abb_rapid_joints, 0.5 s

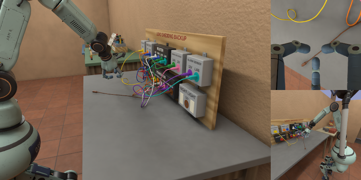R joints -20 10 117 -132 -23 -91, 446 252 122, 31 47 -83, -28 -79 -55, 27, tips 0 -21 133, 18 11 133, -19 11 133. Torso joints 171. Base. Camera 315 -786 424, 22 91 -35, 97 -25 -4
MoveAbsJ [-19.7,9.5,116.7,-132.4,-22.7,-91.1], vmax, fine, tool0;
g_MoveTo 26.8;
Set_thumb [0.0,-21.5,132.7];
Set_index [18.5,10.7,132.7];
Set_middle [-18.6,10.7,132.6];
Set_torso [171.2];
Set_base [0.0,0.0,0.0];

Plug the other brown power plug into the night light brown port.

MoveAbsJ [-18.4,16.4,109.7,-134.7,-44.9,-115.6], vmax, fine, tool0;
g_MoveTo 26.7;
Set_thumb [0.0,-21.7,132.7];
Set_index [18.4,10.7,132.7];
Set_middle [-19.2,11.3,132.6];
Set_base [0.1,0.0,0.0];
